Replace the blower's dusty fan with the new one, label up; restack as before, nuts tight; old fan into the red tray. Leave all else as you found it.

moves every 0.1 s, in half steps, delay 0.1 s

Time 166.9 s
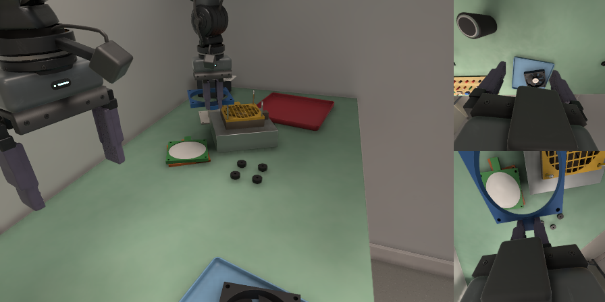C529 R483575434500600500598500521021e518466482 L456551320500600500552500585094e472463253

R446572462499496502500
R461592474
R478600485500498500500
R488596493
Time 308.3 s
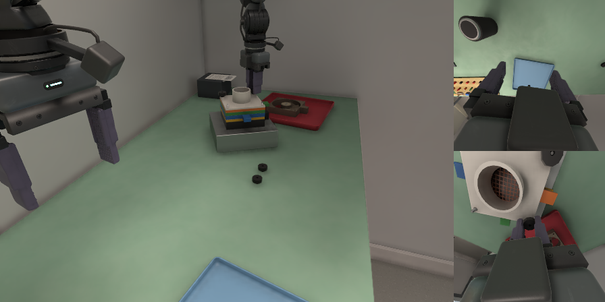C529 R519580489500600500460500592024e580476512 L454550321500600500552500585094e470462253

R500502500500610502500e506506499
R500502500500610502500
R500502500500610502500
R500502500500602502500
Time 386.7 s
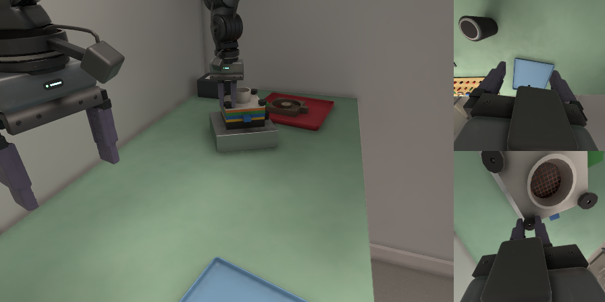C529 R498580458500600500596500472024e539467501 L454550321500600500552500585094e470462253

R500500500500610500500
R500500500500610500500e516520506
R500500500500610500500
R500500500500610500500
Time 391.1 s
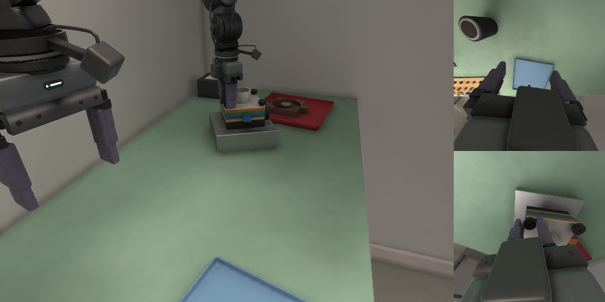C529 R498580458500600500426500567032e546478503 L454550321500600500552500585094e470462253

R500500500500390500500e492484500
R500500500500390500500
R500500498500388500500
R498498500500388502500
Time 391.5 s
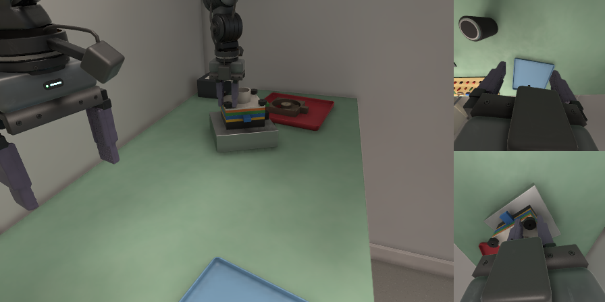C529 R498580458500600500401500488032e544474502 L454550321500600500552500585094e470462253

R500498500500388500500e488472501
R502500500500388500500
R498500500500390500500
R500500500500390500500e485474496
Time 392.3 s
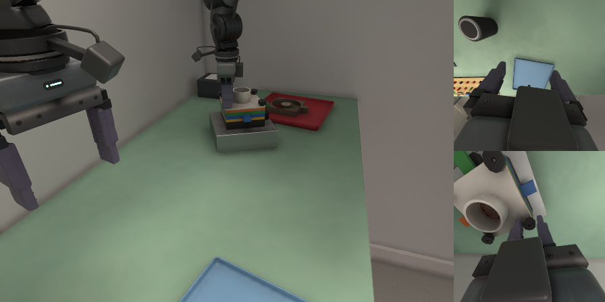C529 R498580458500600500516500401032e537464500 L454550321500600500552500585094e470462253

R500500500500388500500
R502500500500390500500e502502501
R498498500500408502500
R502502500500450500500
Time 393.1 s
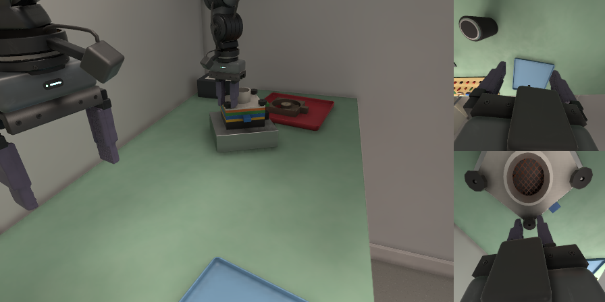C529 R498580458500600500590500457032e538465501 L454550321500600500552500585094e470462253

hold
hold
hold
R500502500
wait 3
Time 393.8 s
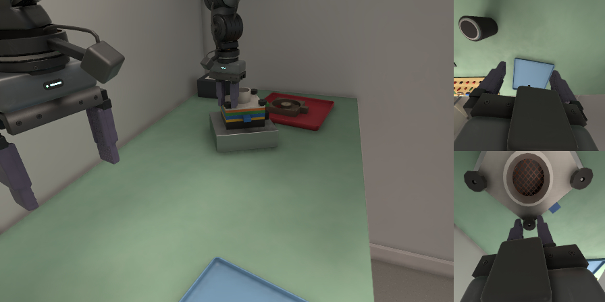C529 R498580458500600500590500457032e538465501 L454550321500600500552500585094e470462253

R500500500500500500486
hold
hold
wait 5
R500500500500518500490
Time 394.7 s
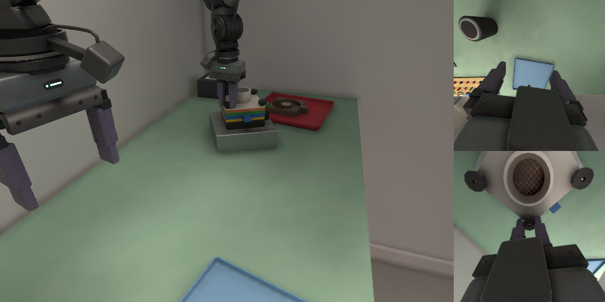C529 R498580458500600500590500457024e538465501 L454550321500600500552500585094e470462253

R500500500500562500500
R500500500500598500500
R500500500500610500500
R500500500500610500500
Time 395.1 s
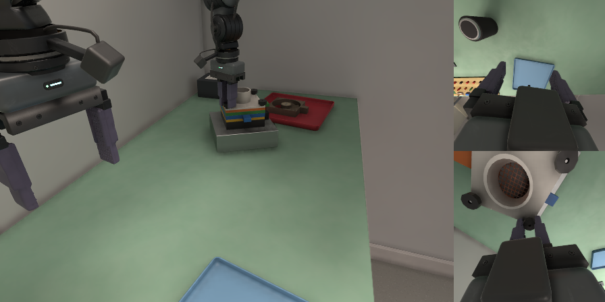C529 R498580458500600500556500417024e541469502 L454550321500600500552500585094e470462253

R500500500498612500500e513520503
R500500500498612500500
R500500500498612500500
R500500500498612500500
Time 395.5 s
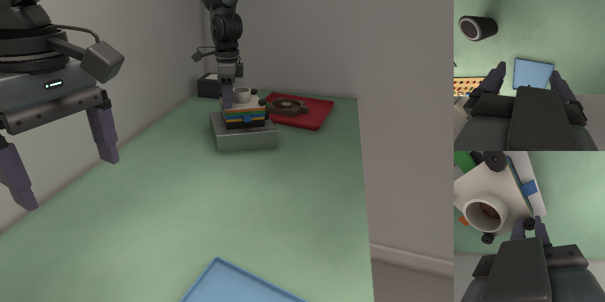C529 R498580458500600500474500403024e544474502 L454550321500600500552500585094e470462253

R500500500498610500500
R500500500498610500500e513518501
R500500500498612500500
R500500500500612500500
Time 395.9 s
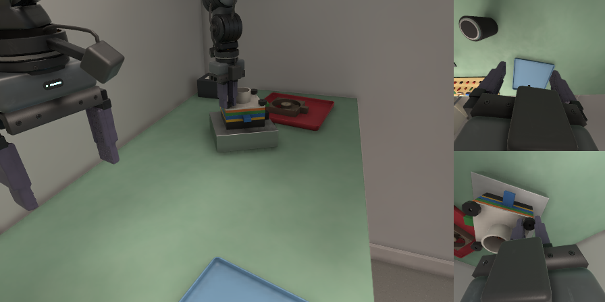C529 R498580458500600500410500456024e546479502 L454550321500600500552500585094e470462253

R500500500500612500500
R500498500500610502500e513514501
R500498500500612502500
R500498500500612502500
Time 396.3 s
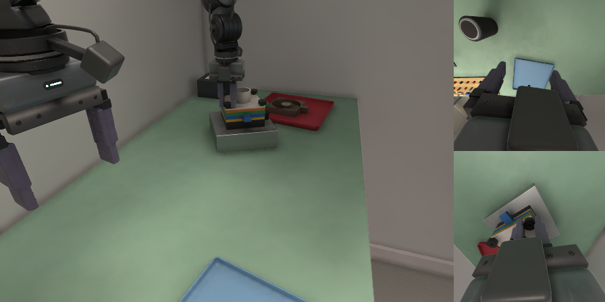C529 R498580458500600500408500539024e549484502 L454550321500600500552500585094e470462253

R500498500500612502500e502500501
R500498500500610500500e499494502
R500498500500610502500
R500498500500612502500e500496502
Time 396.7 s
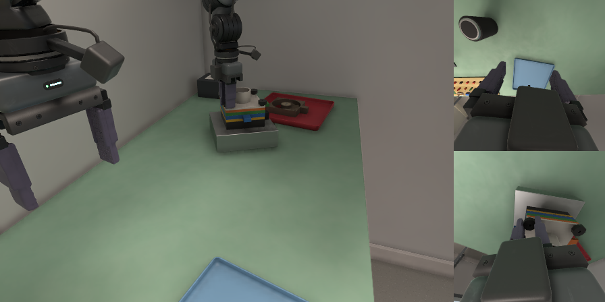C529 R498580458500600500469500595024e550485502 L454550321500600500552500585094e470462253

R500498500500612500500
R500498500500594500500e502502500
R500498500500550500500
hold
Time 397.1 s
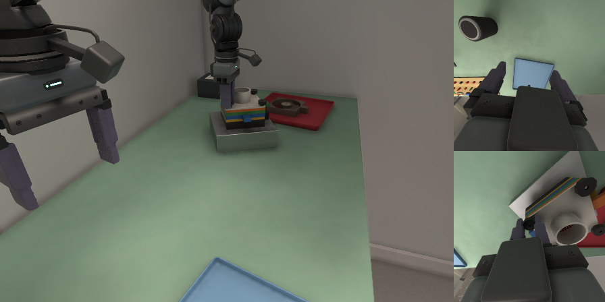C529 R498580458500600500541500591024e550485502 L454550321500600500552500585094e470462253

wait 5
R500496500
hold
hold
R500496500500500500510
R500496500500500500508
hold
hold
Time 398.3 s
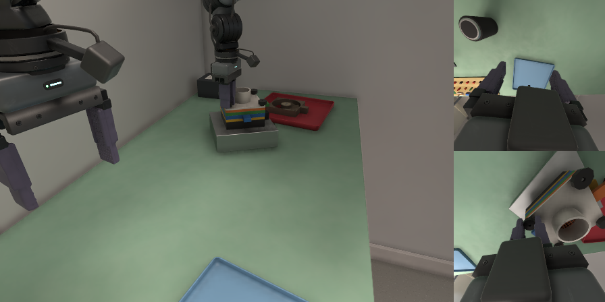C529 R498580458500600500543500590033e550485502 L454550321500600500552500585094e470462253

hold
hold
R502502500500484500500
R502500500500440500500
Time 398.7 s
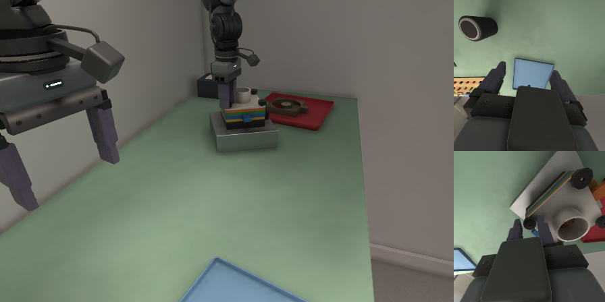C529 R498580458500600500541500591032e550484502 L454550321500600500552500585094e470462253

R500500500500402500500
R498500500500390500500e488482501
R498500500500390502500
R500500500500388502500e488478501
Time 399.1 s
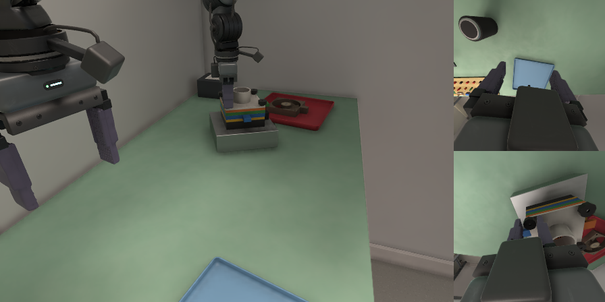C529 R498580458500600500471500596032e548481503 L454550321500600500552500585094e470462253

R502500500502388500500
R500498500500390500500
R500500500500390500500e490480500
R500500500500388500500
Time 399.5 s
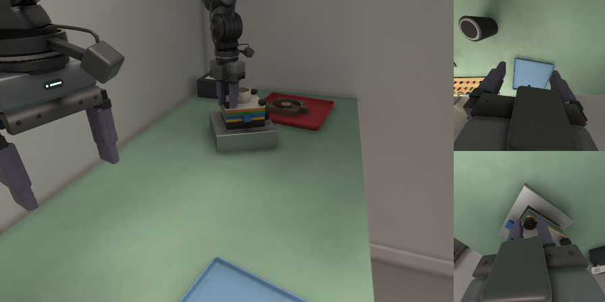C529 R498580458500600500409500541032e545476503 L454550321500600500552500585094e470462253

R500500500500388500500e483472498
R500500500500388500500
R500498500500390500500
R500500500500390500500
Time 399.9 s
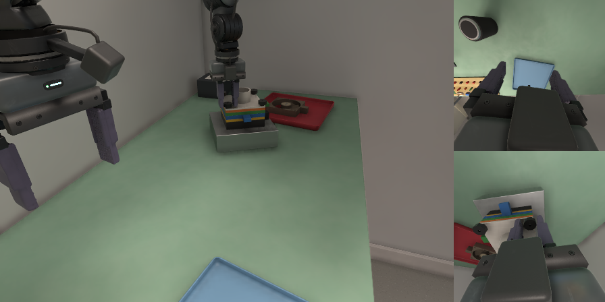C529 R498580458500600500415500448032e542471502 L454550321500600500552500585094e470462253

R500500500500388500500
R500500500500388500500e485474496
R500500500500390502500
R500500500500388500500
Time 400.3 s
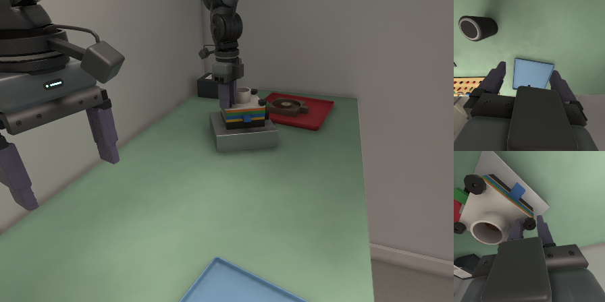C529 R498580458500600500473500404032e538466501 L454550321500600500552500585094e470462253

R500500500500388500500e493488498
R498498500500390500500e498492500
R502500501500390500500e502506500
R500500500500388500500
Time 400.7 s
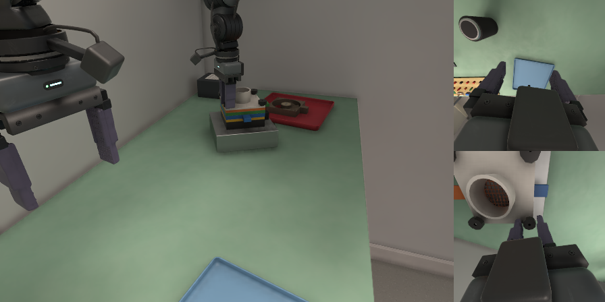C529 R498580458500600500555500416032e538465501 L454550321500600500552500585094e470462253

R500500500500406500500e498496499
R498500500500450500500
R502502500500486500500
hold
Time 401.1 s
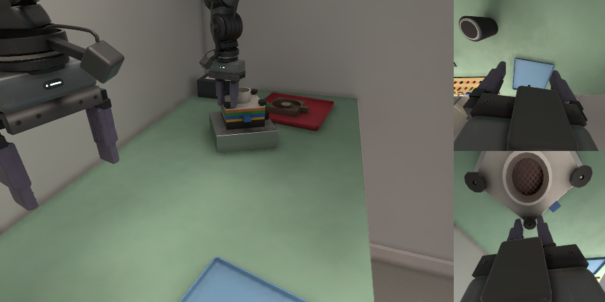C529 R498580458500600500590500457032e537464500 L454550321500600500552500585094e470462253

hold
hold
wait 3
R500502500500500500468
hold
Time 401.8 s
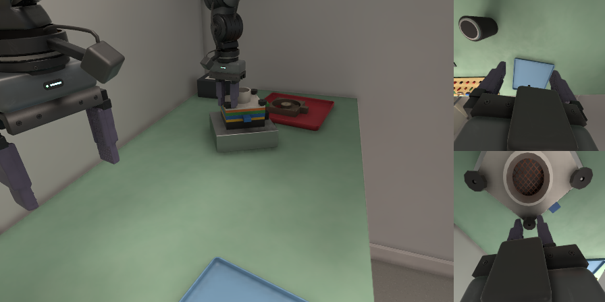C529 R498580458500600500590500457032e537464500 L454550321500600500552500585094e470462253

R500500500
hold
hold
hold
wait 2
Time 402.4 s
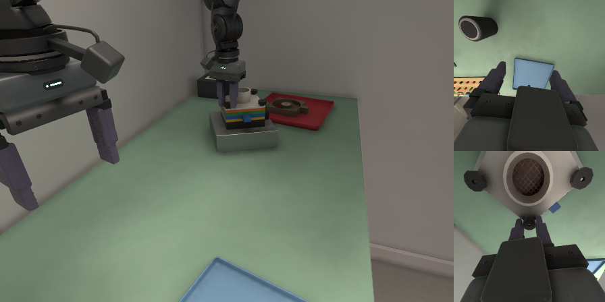C529 R498580458500600500590500457024e537464500 L454550321500600500552500585094e470462253

R500500500500518500500
R500500500500564500500
R500500500500602500500
R500500500500614500500
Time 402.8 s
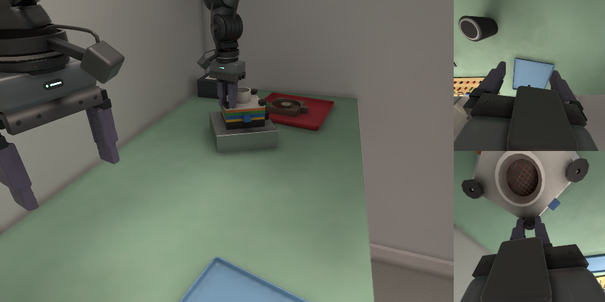C529 R498580458500600500572500430024e539468501 L454550321500600500552500585094e470462253

R500500500500616500500
R500500500498618500500e515522504
R500500500498618500500
R500500500500616500500
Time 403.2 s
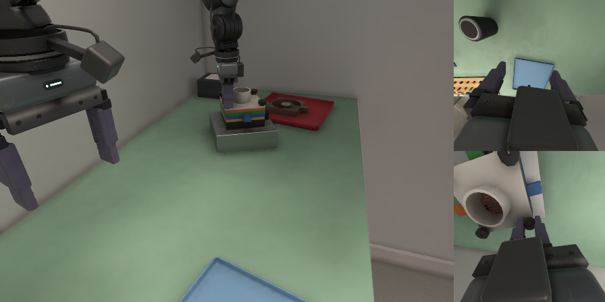C529 R498580458500600500490500401024e543473502 L454550321500600500552500585094e470462253

R500500500498616500500
R500502500498616500500e515520503
R500502500500616500500
R500504500500618500500
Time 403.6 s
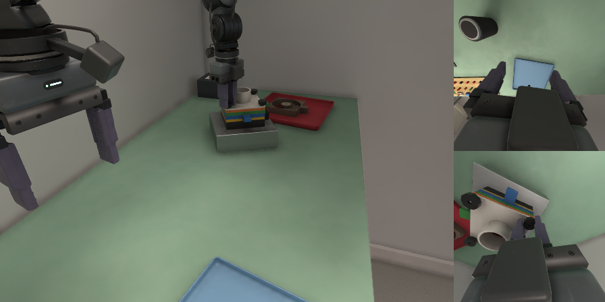C529 R498580458500600500416500445024e546478502 L454550321500600500552500585094e470462253

R500506500500618500500
R500506500500616500500e512520499
R500508500500612502500
R500508500500604502500
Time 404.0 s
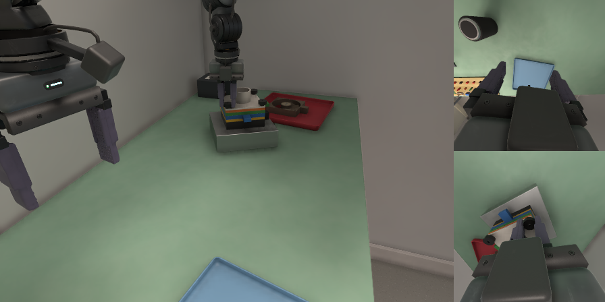C529 R498580458500600500409500540024e548483502 L454550321500600500552500585094e470462253

R500508500500594500500
R500508500500584500500
R500508500500578502500e502504500
R500508500500572500500e494490501
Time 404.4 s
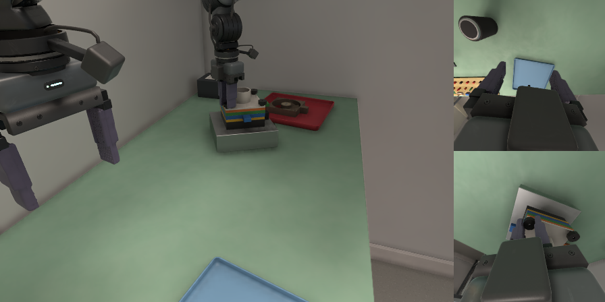C529 R498580458500600500447500585024e550485502 L454551321500600500552500585094e470462253

R500508500500568500500e496496501
R500508500500562500500e502506500
R500508500500556500500
R500508500500546500500
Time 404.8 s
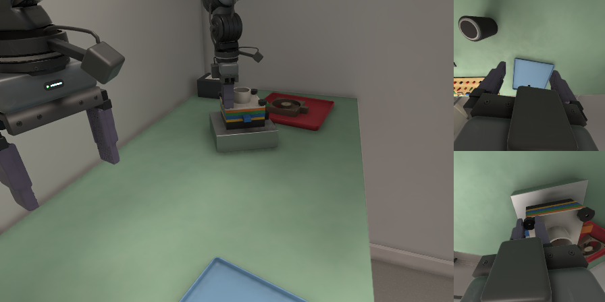C529 R498580458500600500493500600024e550485502 L454550321500600500552500585094e470462253

R500506500500532500500
R500502500500518500500e498496500
R500500500
hold
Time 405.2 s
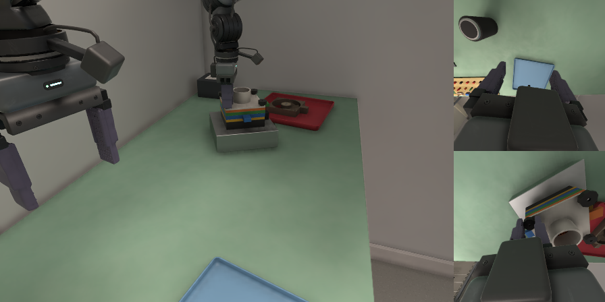C529 R498580458500600500513500599024e550485502 L454550321500600500552500585094e470462253

hold
R500500500500536500500
R500500500500564500500e502504500
R500500500500546500500
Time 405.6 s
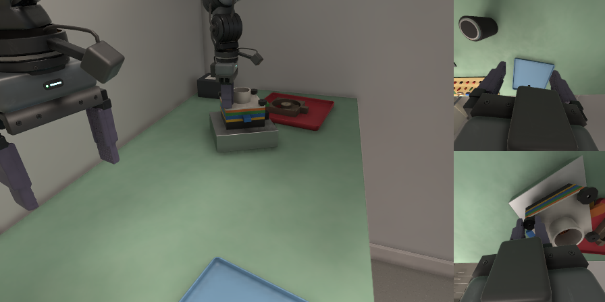C529 R498580458500600500530500595024e550486502 L454550321500600500552500585094e470462253

R500500500500518500500
hold
hold
R500500500500502500512
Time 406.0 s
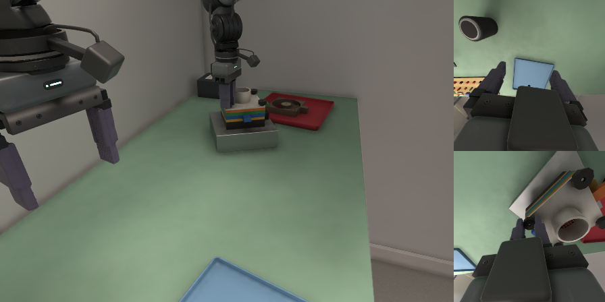C529 R498580458500600500543500591024e550486502 L454550321500600500552500585094e470462253

hold
hold
hold
hold
